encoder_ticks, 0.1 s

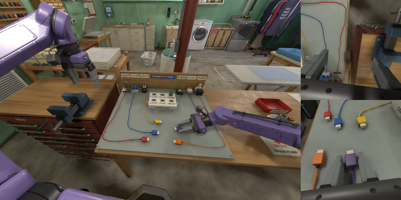R joints 118 53 43 107 1 -53 98, 458 -106 20, -12 81 -57, 99 14 0, 33. L joints 153 57 52 89 68 138 154, 462 362 276, 0 0 -100, 0 100 0, 94. Torso joints 663. Base. Camera 132 14 525, 72 12 -69, 17 -99 0
3390,2647,2532,3264,2063,1442,3158,33,3783,2694,2635,3061,2823,3614,3796,94,663,0,0,2048

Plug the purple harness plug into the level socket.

3392,2647,2532,3265,2064,1441,3160,0,3783,2694,2635,3062,2823,3614,3796,94,663,0,0,2048
